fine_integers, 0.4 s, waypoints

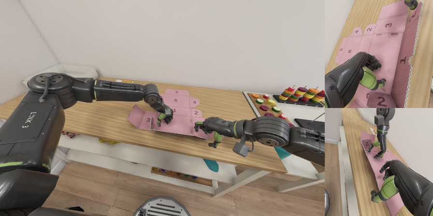R 383 -129 83, 5 19 -98, 69 70 17, 41, tips 15 8 120, 15 84 117, 6 44 75, -10 40 66, -22 39 60. L 484 57 23, -16 17 -97, -67 70 24, 39, tips 15 -19 124, 21 -72 125, 4 -74 125, -12 -76 122, -28 -78 109. Base. Head 8 43. Camera 104 10 496, 72 10 -68, 14 -99 0
38274,-12904,8293,-11684,-28771,-3088,4150,1528,763,12024,1516,8447,11718,619,4379,7450,-987,4045,6629,-2165,3929,6005,48442,5653,2256,11292,-28190,-3380,3921,1519,-1909,12423,2098,-7240,12460,401,-7420,12478,-1249,-7566,12176,-2755,-7761,10931,0,0,0,1382,7505

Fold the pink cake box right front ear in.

38626,-12604,7702,-11863,-28801,-3210,3148,1532,1422,11091,1519,7913,11138,618,4381,7398,-989,4051,6622,-2105,3930,5947,48248,5788,834,11161,-28219,-3463,4239,1531,-1877,12427,2074,-7709,12588,400,-7497,12528,-1252,-7614,12173,-2752,-7745,10940,1,0,-1,1367,7503
